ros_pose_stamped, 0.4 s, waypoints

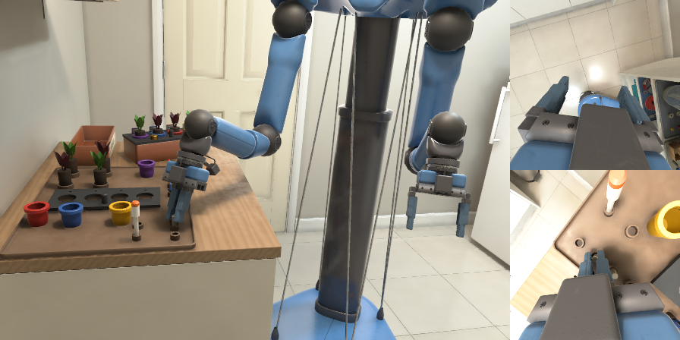R 587 -287 42, 42 -4 -91, -7 -100 1, 11. L 410 273 77, 37 7 -93, 17 -99 -1, 94. Base. Camera 1378 248 495, -87 -37 -33, -41 91 5
right_pose: {position: {x: 0.5870, y: -0.2873, z: 0.0418}, orientation: {x: 0.976, y: -0.035, z: 0.216, w: 0.012}}
right_gripper: {position: 0.0111}
left_pose: {position: {x: 0.4097, y: 0.2730, z: 0.0768}, orientation: {x: -0.978, y: -0.084, z: -0.190, w: 0.019}}
left_gripper: {position: 0.0940}
base: {forward: 0.0000, left: 0.0000, turn_left: 0.000}

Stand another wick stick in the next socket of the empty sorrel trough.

right_pose: {position: {x: 0.5815, y: -0.2935, z: 0.0722}, orientation: {x: 0.975, y: -0.045, z: 0.216, w: 0.014}}
right_gripper: {position: 0.0093}
base: {forward: 0.0000, left: 0.0001, turn_left: 0.000}
